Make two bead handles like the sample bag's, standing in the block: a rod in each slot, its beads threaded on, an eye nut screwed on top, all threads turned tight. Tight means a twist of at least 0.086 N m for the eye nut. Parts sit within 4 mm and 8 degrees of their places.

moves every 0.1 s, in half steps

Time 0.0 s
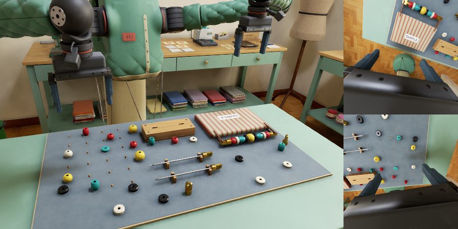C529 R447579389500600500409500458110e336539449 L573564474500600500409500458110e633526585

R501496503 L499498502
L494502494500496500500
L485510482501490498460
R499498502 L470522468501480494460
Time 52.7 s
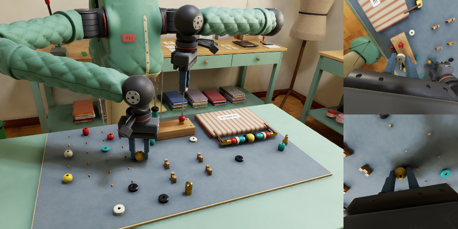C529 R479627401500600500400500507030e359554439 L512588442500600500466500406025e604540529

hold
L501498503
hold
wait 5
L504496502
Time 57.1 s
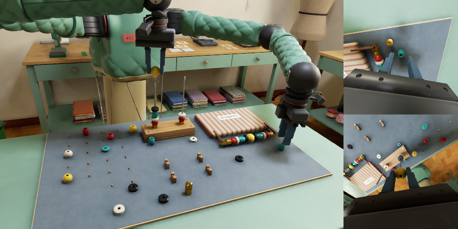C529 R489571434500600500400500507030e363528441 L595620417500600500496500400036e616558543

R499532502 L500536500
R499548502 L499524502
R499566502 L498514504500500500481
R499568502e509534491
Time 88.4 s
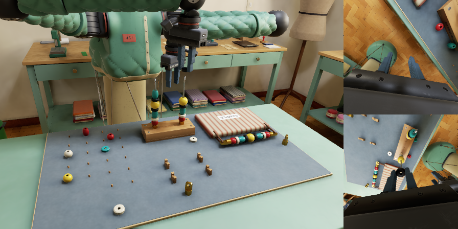C529 R513569442499600499422500562024e386520440 L504603492500600500440500420044e617543545

hold
hold
hold
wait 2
R497498501 L497496501
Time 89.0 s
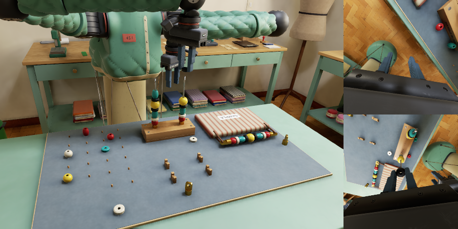C529 R513570442500600500422500562024e386520440 L504603492500600500440500420044e617543545

hold
hold
hold
R498508504e506508497
R496520503e505514496
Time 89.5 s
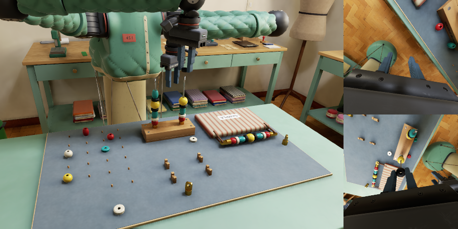C529 R512570441500600500422500562024e386520440 L504603491500600500440500420044e617543545

R497528501e506520494
R497532501e504526493
R499544502e507530492
R499558502e508536490
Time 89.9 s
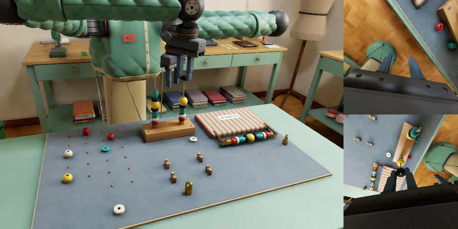C529 R512579441500600500422500562024e386524439 L504603491500600500440500420044e617543545

R499556502e512536491
R499546502500500500515e507532492
R499526502e507522495
R498508504
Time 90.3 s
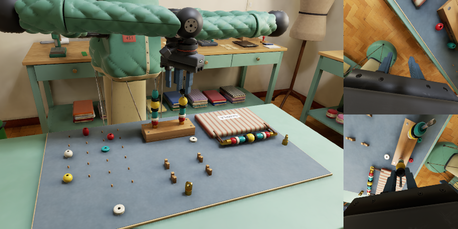C529 R512589441500600500422500562032e386528438 L504603491500600500440500420044e617543545

hold
hold
hold
R492498482500498500500
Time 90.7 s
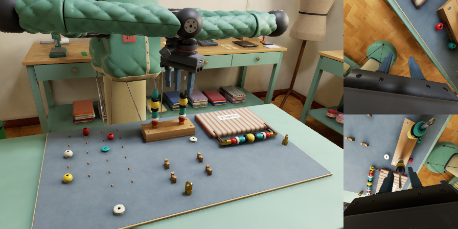C529 R512589442500600500422500562039e386528438 L504603492500600500440500420044e617543545

R481498460500494500503
R468500437501490498500
R461504422501486498500 L496498500
R454512406500482500500 L493500492497504501500
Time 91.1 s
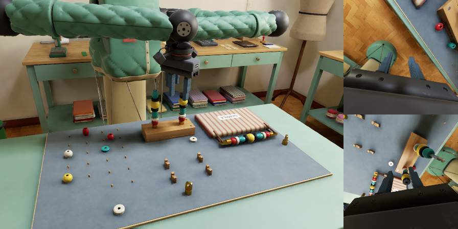C529 R506590429500600500418500557042e380531438 L504603491500600500440500420044e617543545

R454520404499480502500e480524498 L488504480497508501500
R454526406500480500500e480526498 L483508468496514498500
R454528406498478499500 L478512456495518497493
R453532410498478499500 L474516447495522497500
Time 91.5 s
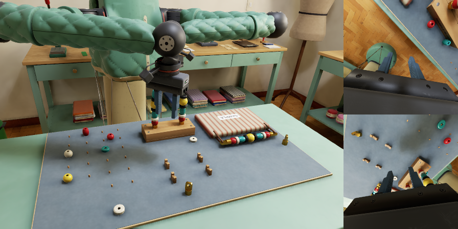C529 R497595408500600500410500543042e373536438 L501605484501600497433499426040e613544540

R453534410499478502500 L471518441493526496500
R453536410499478502500 L470518438493526496500
R453536410498480499500 L471516436493526496500
R453538410498480499500e507530495 L469516435491526495500
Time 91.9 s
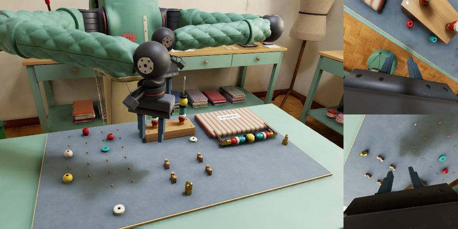C529 R487604388500600501404500528042e370542437 L495609471503600493420498440037e606547530

R453536410497480501500e515526494 L468516437491526495500
R457534412497482501500e519528494 L472516439491526495500
R456534410500482500500 L474516440493526496500
R461530413500484500500 L475516445493524496500
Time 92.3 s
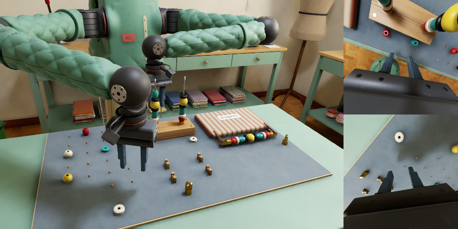C529 R477612368500600501401500514042e370546437 L488613457505599487410499456037e597548521

R465524414497488501500 L477512451493520496500
R476514432497492501500 L483508465495516497500
R486504451498494499500 L488504475496512498500
R495498477 L494502490
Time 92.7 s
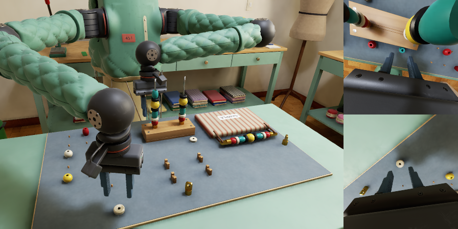C529 R471617353500600501400500507042e375550436 L484616448505598483405500468037e592549517

R498496495 L498498499
L501496503498500499500
hold
hold
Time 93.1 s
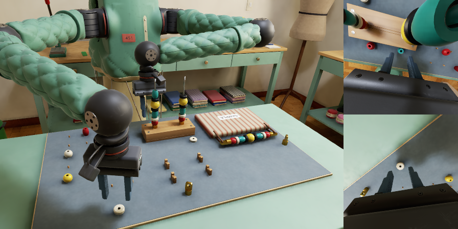C529 R471617351500600500400500507042e375550436 L484616447506598483405500469037e591549516

hold
R503496504
R505496503 L502498501
hold
hold
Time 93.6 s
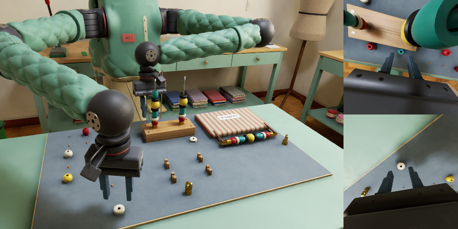C529 R472617351500600500400500507042e376550436 L484616447506598483405500469037e591549516

hold
L502518501
L502538496
L503542495e494526494
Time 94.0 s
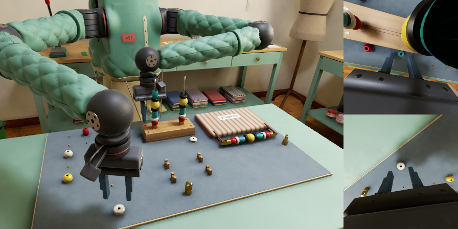C529 R471617351500600500400500507042e376550436 L484622446506598483405500469037e591552516

Re525506496 L503534495
L501524498e494520494
L500510500e496524495
Le498524495
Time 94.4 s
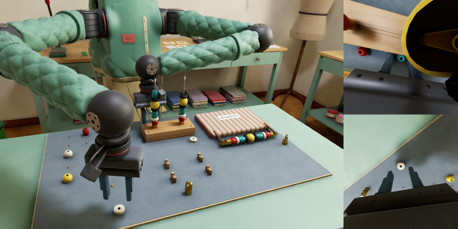C529 R472617352500600500400500507042e376550436 L485627446506598483405500469037e591554515

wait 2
L501498503500500500480
hold
L501498503
hold
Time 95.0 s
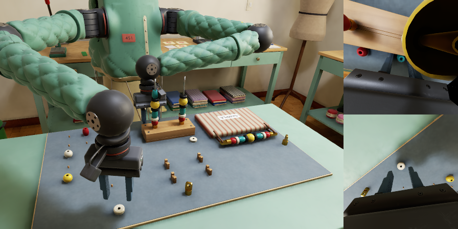C529 R472617351500600500400500507042e376549436 L485627446506598483405500469037e591554515

hold
hold
hold
hold
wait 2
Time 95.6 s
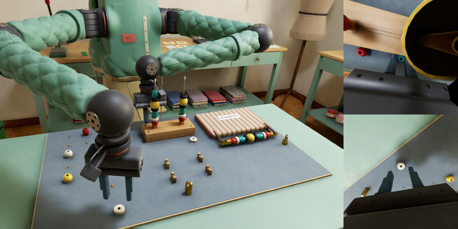C529 R472617351500600500400500507042e376549436 L485627446506598483405500469020e591554515

L499480506500498500500
L499462511500496500500
L503442515500492500500
L507428520500488500500
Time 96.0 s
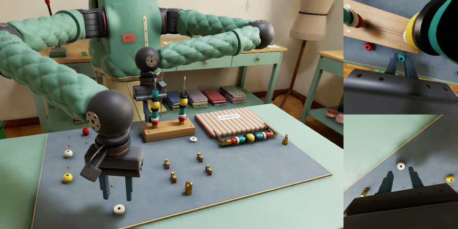C529 R472617351500600500400500507042e376549436 L485619448506598483406500465020e591551516

L514412519500486500500
L522404519502484501500
L528404515502484501500
L535402510500486500500
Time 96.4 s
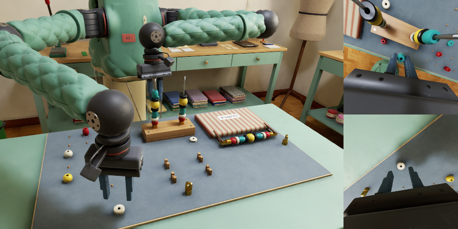C529 R472617351500600500400500507042e376549436 L490599451508598484411500454020e595541520

L539404503500486500500e515456522
L542406498500484500500e512458520
L547406489500482500500e510462519
L552416485500482500500e510468519
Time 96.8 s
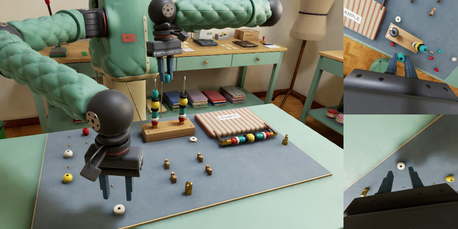C529 R471617351500600500400500507042e376549436 L499580449510598485417500444020e599530526

L556426476500482500500e509476516
L556440474500482500500e507482513
L550464475498486499500
L538482480498490499500
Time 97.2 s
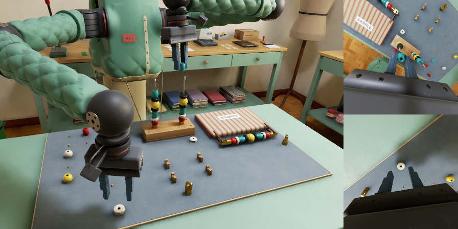C529 R472617351500600500400500507042e376549436 L510569443511598486424500435020e601524530

L522492489
hold
L501498503
hold
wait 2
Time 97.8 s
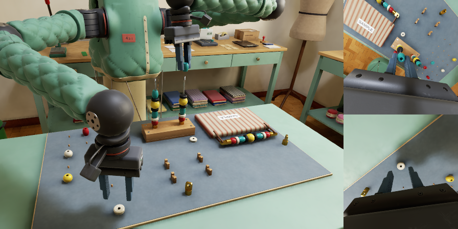C529 R472617351500600500400500507042e376549436 L512569442512598486425500434020e602524531

R501518503 L501510503
R498538504 L501522503
R498546504 L501530503
R501536503 L501532503
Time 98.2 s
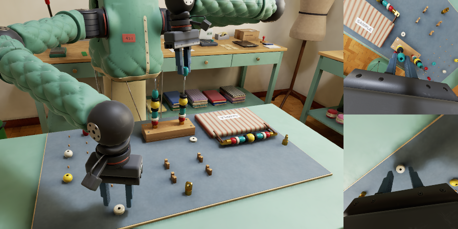C529 R471624352500600500400500507042e376553436 L512573442512598487425500434020e602526531

R501522503 L501546503
R501512503499500502480 L501560503
R501504503 L500562504
R501502503 L501550503500500500514
